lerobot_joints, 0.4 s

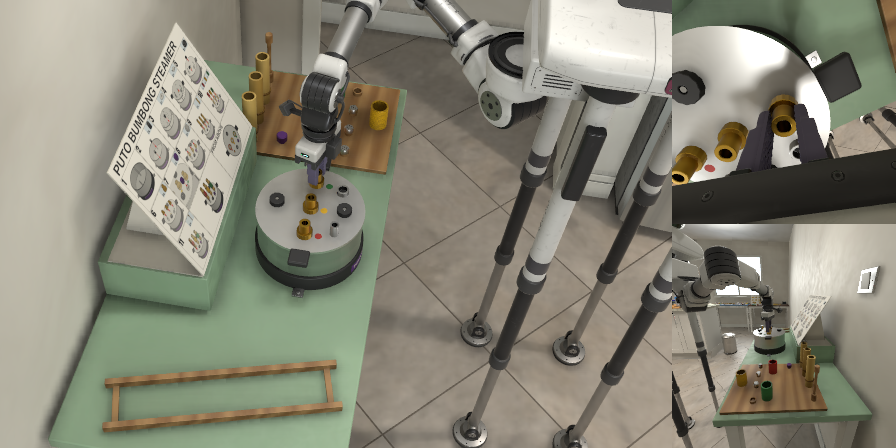R joints 47 109 -93 127 -77 76 96, 603 111 159, 0 0 -100, -31 -95 0, 22. Torso joints 626. Base. Camera 437 1314 1481, 6 -63 -77, -99 -16 5
{"j1.pos": 47.2, "j2.pos": 108.9, "j3.pos": -93.3, "j4.pos": 127.5, "j5.pos": -76.6, "j6.pos": 76.0, "j7.pos": 96.0, "grip.pos": 20, "t1.pos": 626.3, "forward.pos": 0.0, "left.pos": 0.0, "turn_left.pos": 0.0}

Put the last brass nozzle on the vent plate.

{"j1.pos": 46.8, "j2.pos": 110.1, "j3.pos": -94.1, "j4.pos": 127.2, "j5.pos": -75.7, "j6.pos": 75.2, "j7.pos": 146.6, "grip.pos": 0, "t1.pos": 626.3, "forward.pos": 0.0, "left.pos": 0.3, "turn_left.pos": 0.0}
